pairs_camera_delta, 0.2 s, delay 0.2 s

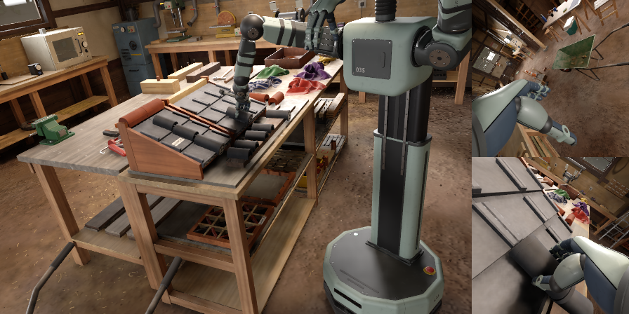R 17 -207 1729, -18 80 57, 41 -46 79, 43, tips 13 11 104, 17 67 105, 3 67 105, -10 66 102. L 203 -271 844, 14 89 44, 77 -38 52, 81, tips 13 10 103, 18 -89 104, 3 -89 105, -11 -90 102. Base. Camera 1516, -14 -89 -44

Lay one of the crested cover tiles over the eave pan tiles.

R: position x=+0 y=+12 z=+9 grip=-15 thumb thumb_x=+1 thumb_y=+42 thumb_z=-16 index index_x=+0 index_y=-26 index_z=-7 middle middle_x=+1 middle_y=-14 middle_z=-4 ring ring_x=+1 ring_y=-6 ring_z=-1 | L: position x=+1 y=+0 z=+0 rotation rx=+0.0 ry=+0.0 rz=+0.1 | base forward=+0 left=+0 turn_left=+0.0
